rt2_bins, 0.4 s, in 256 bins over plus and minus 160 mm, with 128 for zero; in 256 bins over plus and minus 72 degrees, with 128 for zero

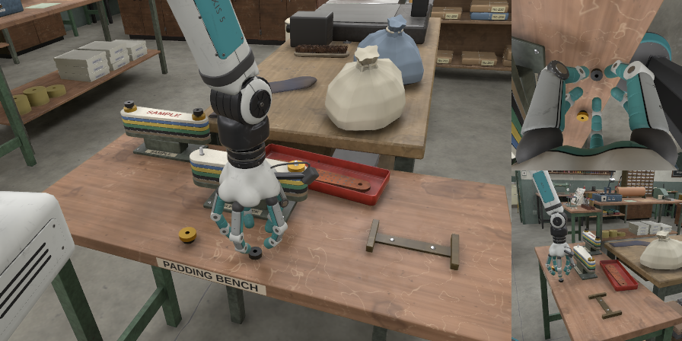R 414 -246 856, 0 0 -100, -65 76 0, 51, tips 0 -32 147, 31 -11 147, 20 27 147, -20 27 147, -32 -10 147. Base. Camera -136 -369 1333, 83 17 -53, 16 -99 -6

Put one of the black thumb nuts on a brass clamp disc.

0 128 128 104 128 128 128 203 128 134 126 120 130 125 123 121 125 133 121 125 135 130 125 128 128 128
